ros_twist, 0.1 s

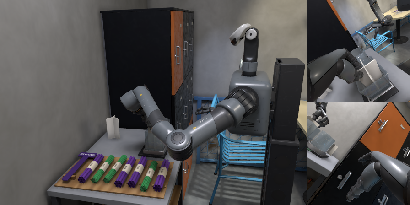R 292 -271 62, 78 1 -62, 62 0 78, 96, tips 17 -13 122, 29 106 123, 6 107 125, -18 107 121. L 502 88 144, -18 -11 -98, 4 99 -12, 0, tips 17 -38 123, 24 -54 125, 6 -52 124, -14 -42 57. Base. Camera 74 1252 663, 32 -90 -30, -95 -32 -4

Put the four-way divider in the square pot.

right_twist: {linear: {x: 0.000, y: 0.000, z: 0.000}, angular: {x: 0.00, y: 0.00, z: 0.00}}
right_gripper: {position: 0.096}
right_thumb: {thumb_x: 0.000, thumb_y: 0.000, thumb_z: 0.000}
right_index: {index_x: 0.000, index_y: 0.000, index_z: 0.000}
right_middle: {middle_x: 0.000, middle_y: 0.000, middle_z: 0.000}
right_ring: {ring_x: 0.000, ring_y: 0.000, ring_z: 0.000}
left_twist: {linear: {x: 0.001, y: 0.000, z: -0.007}, angular: {x: 0.00, y: 0.00, z: 0.00}}
left_gripper: {position: 0.001}
left_thumb: {thumb_x: -0.002, thumb_y: 0.032, thumb_z: 0.008}
left_index: {index_x: 0.000, index_y: -0.024, index_z: 0.005}
left_middle: {middle_x: 0.000, middle_y: -0.019, middle_z: 0.005}
left_ring: {ring_x: 0.000, ring_y: 0.000, ring_z: 0.000}
cmd_vel: {linear: {x: 0.000, y: 0.000}, angular: {z: 0.00}}
